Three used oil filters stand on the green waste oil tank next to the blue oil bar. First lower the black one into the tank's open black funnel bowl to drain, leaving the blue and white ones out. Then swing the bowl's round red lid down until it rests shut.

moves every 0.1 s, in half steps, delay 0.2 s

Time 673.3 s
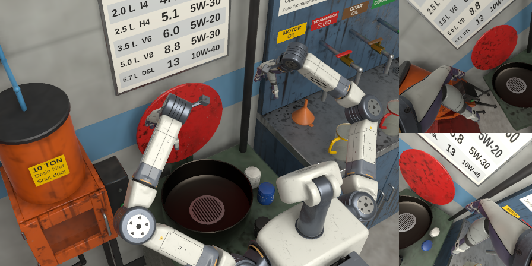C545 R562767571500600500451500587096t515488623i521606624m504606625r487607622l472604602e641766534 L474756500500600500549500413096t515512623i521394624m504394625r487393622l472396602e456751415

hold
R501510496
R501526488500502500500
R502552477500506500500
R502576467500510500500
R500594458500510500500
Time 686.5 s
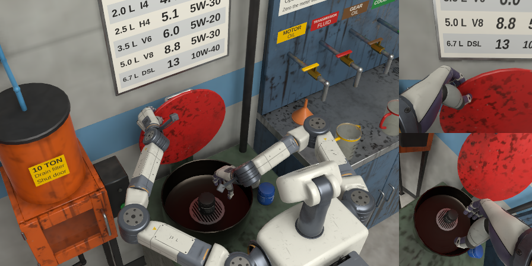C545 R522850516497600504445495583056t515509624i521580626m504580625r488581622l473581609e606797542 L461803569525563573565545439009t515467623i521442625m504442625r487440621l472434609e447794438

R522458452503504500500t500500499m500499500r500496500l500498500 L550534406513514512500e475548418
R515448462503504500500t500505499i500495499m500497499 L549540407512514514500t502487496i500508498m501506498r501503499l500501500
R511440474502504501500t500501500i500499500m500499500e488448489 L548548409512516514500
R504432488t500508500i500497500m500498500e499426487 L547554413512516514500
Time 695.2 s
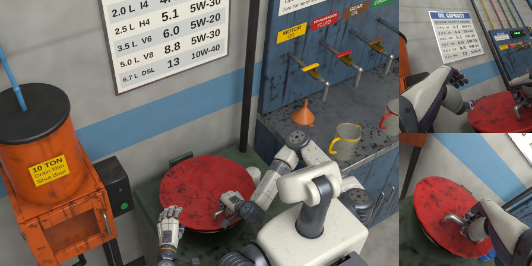C545 R523877514486595527453469583001t516535624i521551625m504550625r488554621l473552609e593811538 L481843481526551582515582445047t515484624i521423626m504422625r488422622l473420609e482850348

R502512497
R502510497500502503500
R502510497500502503500
R502510497500500503500l501497499
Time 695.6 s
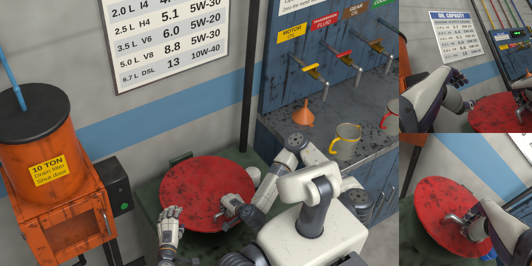C545 R523880513485595528453468582001t516535624i521551625m504551625r488554621l473552609e593813537 L481843481526551582515582445047t515484624i521423626m504422625r488422622l473420609e482850349

R502510497502500501500
R502510497
R502508497500502503500e495506496
R502508497t501519493e495504496
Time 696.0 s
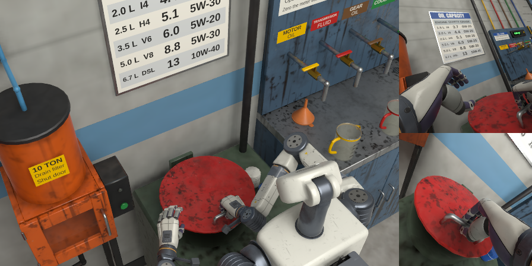C545 R523882513484594530453466582000t516535623i521551625m504551625r488554620l472553609e592815537 L481843481526551582515582445047t515484624i521423626m504422625r488422622l473420609e482850349

hold
hold
Rm500499500l502495498
hold
L502500501
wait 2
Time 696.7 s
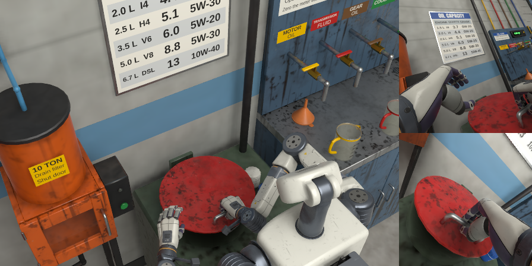C545 R523882513484594531453465581000t515536623i521551625m504550625r488554620l472554609e592814537 L481843481526551582515582445047t515484624i521423626m504422625r488422622l473420609e482850349

hold
R500500500500500500500
hold
hold
hold
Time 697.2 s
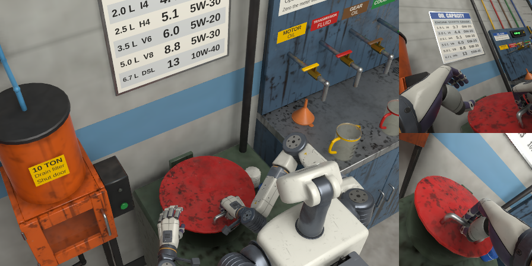C545 R523882513484594531453465581000t515536623i521551625m504550625r488554620l472553609e592814537 L481843481526551582515582445047t515484624i521423626m504422625r488422622l473420609e482850349

Rt501514495i499494497r501498499l501497499
Rt500505499i500498499r500499500l500499500
Rt500499500i500501500m500501500r500501500l500501500
Rt500497500i500503500m500504500r500503500l500503500
Rt500495500i500505500m500506500r500504500l499504500
Rt500483500i500518500m500521501r500513500l501523499
Rt500478500i500521500m500525500r500518501l500527499
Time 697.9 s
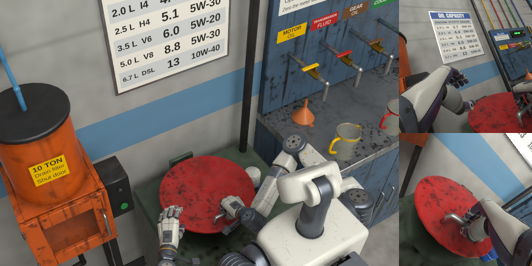C545 R523882513484594531453465581005t515533623i521553625m504553625r488556621l472556609e592814537 L481843481526551582515582445047t515484624i521423626m504422625r488422622l473420609e482850349

Rt500486501i500521500l501519500
Rm500510499r500512500l500508500
Rm500504500r500508500
hold
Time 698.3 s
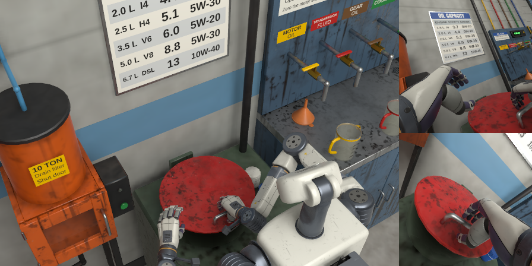C545 R523882513484594531453465581049t515514624i521577625m504578625r488574622l472582609e592814537 L481843481526551582515582445047t515484624i521423626m504422625r488422622l473420609e482850349

hold
R500498500
R501488498499500502500
R501470498
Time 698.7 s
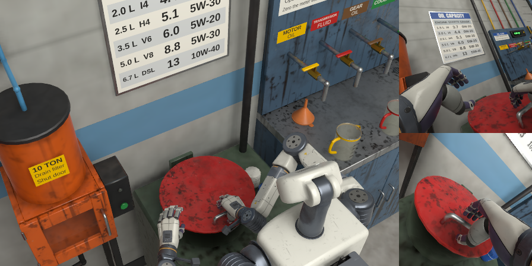C545 R523882513484594531453465581052t515514625i521580625m504580625r488581622l472583609e592814537 L481843481526551582515582445047t515484624i521423626m504422625r488422622l473420609e482850349

R506444502
R511422505e518448513
R525412513e534438517
R536412521e550438519
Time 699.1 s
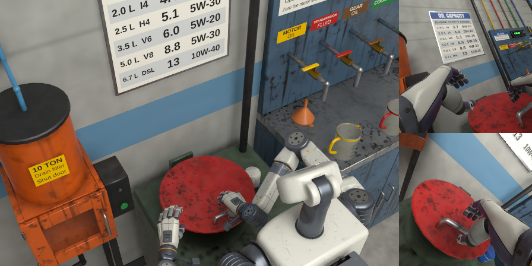C545 R524872513483594530454465582052t515514625i521580625m504580625r488581622l472583609e594808539 L481843481526551582515582445047t515484624i521423626m504422625r488422622l473420609e482850349

R547420527e568442519
R547430527e568446515
R538448522
R524466515
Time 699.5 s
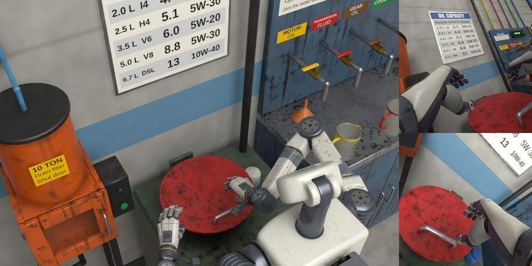C545 R533855518483594530454465582052t515514625i521580625m504580625r488581622l472583609e607796542 L481843481526551582515582445047t515484624i521423626m504422625r488422622l473420609e482850349

R511484508
hold
R500500500
hold
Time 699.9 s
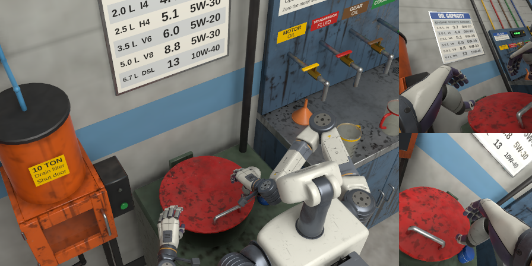C545 R536850520483594530454465582052t515514625i521580625m504580625r488581622l472583609e613793543 L481843481526551582515582445047t515484624i521423626m504422625r488422622l473420609e482850349

hold
hold
hold
hold
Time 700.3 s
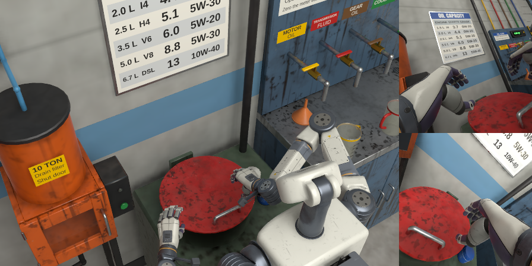C545 R536850520483594530454465582052t515514625i521580625m504580625r488581622l472583609e612793543 L481843481526551582515582445047t515484624i521423626m504422625r488422622l473420609e482850349

hold
hold
hold
hold
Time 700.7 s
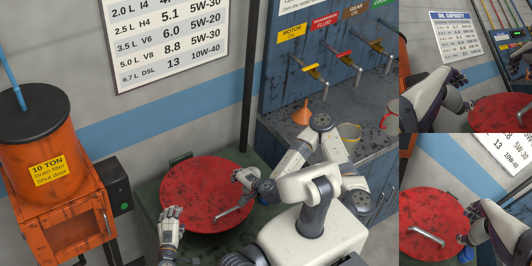C545 R536850520483594530454465582052t515514625i521580625m504580625r488581622l472583609e612793543 L481843481526551582515582445047t515484624i521423626m504422625r488422622l473420609e482850349

done
